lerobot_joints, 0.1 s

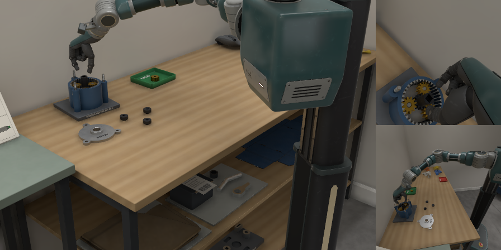R joints 73 94 -88 84 65 -46 48, 446 -645 146, -1 0 -100, 73 -69 0, 22, tips 15 21 124, 15 73 125, 6 44 74, -10 40 66, -21 39 59. Torso joints 745. Base. Camera 514 959 731, -23 -86 -45, -97 26 1
{"j1.pos": 73.1, "j2.pos": 93.7, "j3.pos": -88.4, "j4.pos": 84.2, "j5.pos": 64.8, "j6.pos": -46.5, "j7.pos": 47.7, "grip.pos": 23, "thumb_x.pos": 15.2, "thumb_y.pos": 21.0, "thumb_z.pos": 124.0, "index_x.pos": 15.1, "index_y.pos": 72.8, "index_z.pos": 125.0, "middle_x.pos": 6.4, "middle_y.pos": 43.5, "middle_z.pos": 74.0, "ring_x.pos": -9.7, "ring_y.pos": 40.2, "ring_z.pos": 66.1, "little_x.pos": -21.2, "little_y.pos": 38.9, "little_z.pos": 59.4, "t1.pos": 745.1, "forward.pos": 0.0, "left.pos": 0.0, "turn_left.pos": 0.0}

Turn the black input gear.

{"j1.pos": 72.0, "j2.pos": 93.2, "j3.pos": -89.4, "j4.pos": 83.6, "j5.pos": 64.1, "j6.pos": -44.7, "j7.pos": 49.1, "grip.pos": 24, "thumb_x.pos": 15.4, "thumb_y.pos": 20.5, "thumb_z.pos": 124.0, "index_x.pos": 14.9, "index_y.pos": 73.3, "index_z.pos": 125.0, "middle_x.pos": 6.4, "middle_y.pos": 43.5, "middle_z.pos": 74.2, "ring_x.pos": -9.8, "ring_y.pos": 40.2, "ring_z.pos": 66.3, "little_x.pos": -20.7, "little_y.pos": 38.6, "little_z.pos": 59.6, "t1.pos": 745.1, "forward.pos": 0.1, "left.pos": 0.0, "turn_left.pos": 0.0}
